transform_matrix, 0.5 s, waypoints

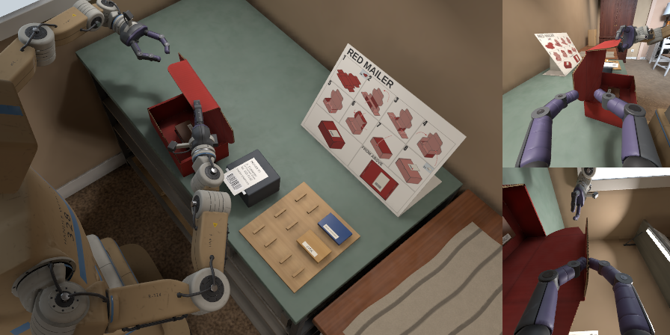R 527 95 990, 39 92 -2, 8 -2 100, 0, tips 0 -5 145, 0 7 145. L 557 378 939, 33 -93 -17, -94 -34 0, 23, tips 0 21 146, 0 -19 146. Base. Camera 204 -676 1985, 29 45 -84, 84 -55 0
right matrix: -0.915 0.084 0.395 0.527 0.395 -0.018 0.919 0.095 0.084 0.996 -0.017 0.990; gripper: 0.000; thumb: 0.000 -0.005 0.145; index: 0.000 0.007 0.145
left matrix: 0.057 -0.941 0.334 0.557 -0.162 -0.338 -0.927 0.378 0.985 -0.002 -0.172 0.939; gripper: 0.023; thumb: 0.000 0.021 0.146; index: 0.000 -0.019 0.146
base: 0.000 0.000 0.000

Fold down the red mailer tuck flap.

right matrix: -0.915 0.083 0.395 0.529 0.395 -0.017 0.918 0.098 0.083 0.996 -0.017 0.990; thumb: 0.000 -0.002 0.143; index: 0.000 0.002 0.143
left matrix: 0.057 -0.941 0.333 0.557 -0.162 -0.338 -0.927 0.377 0.985 -0.002 -0.172 0.939; gripper: 0.024; index: 0.000 -0.020 0.146
